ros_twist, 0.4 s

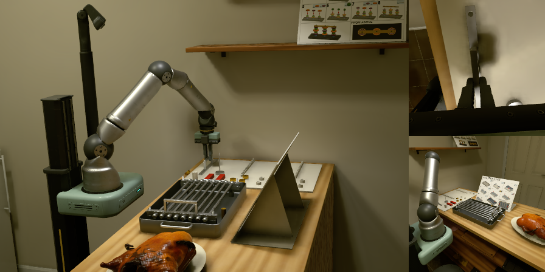R 337 460 54, 1 0 -100, 100 0 1, 9. Base. Camera 1052 -1711 690, -31 92 -23, 95 31 -4

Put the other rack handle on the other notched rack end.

twist: {linear: {x: 0.010, y: -0.046, z: 0.103}, angular: {x: 0.00, y: 0.00, z: -0.28}}
gripper: {position: 0.000}
cmd_vel: {linear: {x: 0.000, y: 0.000}, angular: {z: 0.000}}
